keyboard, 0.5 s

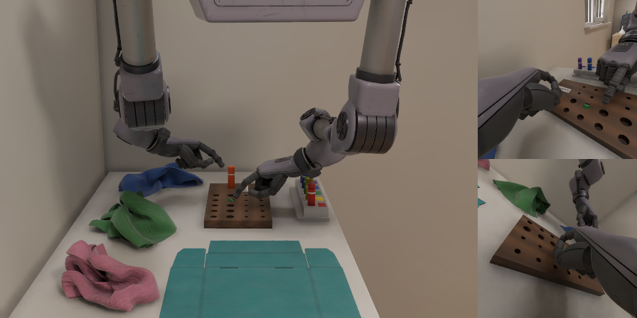R 56 506 1502, -30 95 13, -92 -32 24, 0, tips 32 78 94, 26 110 121, 5 40 64, -11 38 59, -27 36 54. L -88 459 1575, 49 86 -9, -57 24 -78, 0, tips 33 -78 95, 26 -110 121, 5 -40 64, -11 -38 58, -27 -36 54. Base. Camera 533, 0 25 97, 100 0 0

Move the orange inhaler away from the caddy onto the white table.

L> a5 r28 w18 k22 q22 l9
